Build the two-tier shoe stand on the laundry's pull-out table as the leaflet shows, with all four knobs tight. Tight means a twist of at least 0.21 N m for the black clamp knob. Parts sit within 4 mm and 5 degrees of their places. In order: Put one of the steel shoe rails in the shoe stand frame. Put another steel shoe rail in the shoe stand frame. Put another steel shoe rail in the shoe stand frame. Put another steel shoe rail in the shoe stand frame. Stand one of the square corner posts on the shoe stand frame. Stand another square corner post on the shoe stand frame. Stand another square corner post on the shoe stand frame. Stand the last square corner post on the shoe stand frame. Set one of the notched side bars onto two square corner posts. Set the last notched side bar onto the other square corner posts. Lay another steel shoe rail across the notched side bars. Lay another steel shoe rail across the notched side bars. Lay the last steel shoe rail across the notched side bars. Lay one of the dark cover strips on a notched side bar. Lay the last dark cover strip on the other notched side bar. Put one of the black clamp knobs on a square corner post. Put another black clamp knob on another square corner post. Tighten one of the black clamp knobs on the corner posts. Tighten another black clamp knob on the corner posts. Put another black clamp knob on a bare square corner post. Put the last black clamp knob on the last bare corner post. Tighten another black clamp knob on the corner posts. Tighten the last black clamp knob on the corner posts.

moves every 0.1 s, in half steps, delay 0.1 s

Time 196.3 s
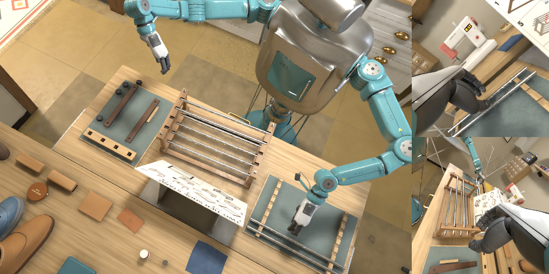C565 R470730433500600500553500415037t515521625i521573626m504573626e499717491 L601791294488597477544525586020t515470624i521435626m505436625e683728348

L545544453497500501500
L532532467497500501500
L517528483
L505522493
L498516499
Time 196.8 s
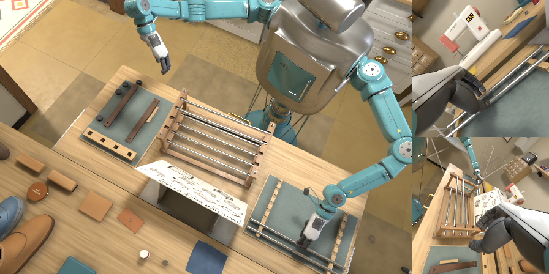C565 R470730433500600500553500415037t515521625i521573626m504573626e499717491 L610802285488596476544527585020t515470624i521435626m505436625e684731349

hold
hold
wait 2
L521496491
L542492479
L558490471
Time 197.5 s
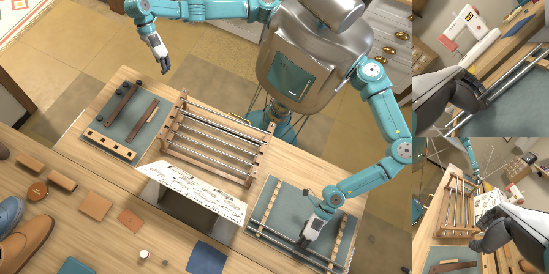C565 R470730433500600500553500415037t515521625i521573626m504573626e499717491 L611802284488596475544528585020t515470624i521435626m505436625e685732349

L561488469499502502500
L553488473
L537494480
L521506489
L508518496
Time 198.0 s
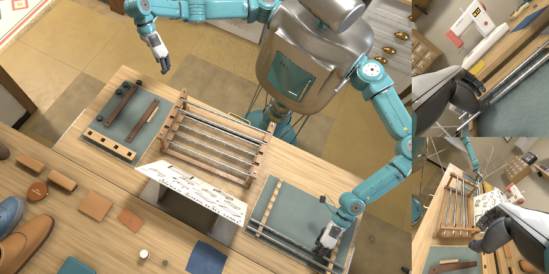C565 R470730433500600500553500415037t515521625i521573626m504573626e499717491 L624800277487596475545528585020t515470624i521435626m505436625e692729352

L500516500
L498508499
hold
L500500500
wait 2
L479496511
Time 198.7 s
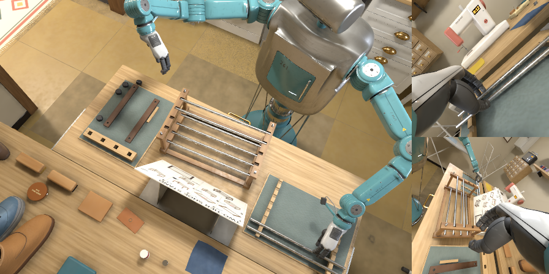C565 R470730433500600500553500415037t515521625i521573626m504573626e499717491 L625803277487596475545528585020t515470624i521435626m505436625e691730352

L458492521
L442490529501500498500e479496492
L441488531e476494491
L447488527
L461494519502498501500
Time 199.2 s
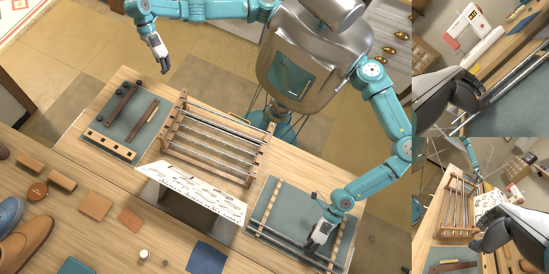C565 R470730433500600500553500415037t515521625i521573626m504573626e499717491 L613800283487596475545528585020t515470624i521435626m505436625e686730350

L477508511
L492518504
L500516500
hold
hold
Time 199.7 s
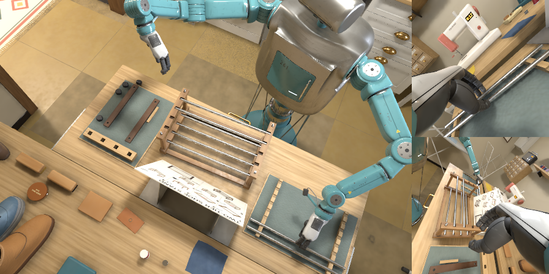C565 R470730433500600500553500415037t515521625i521573626m504573626e499717491 L609802285487596476544527586020t515470624i521435626m505436625e684732349

hold
L500516496
L496532492498502499500
L495538490
L496532492t500498500i500504500m500503500
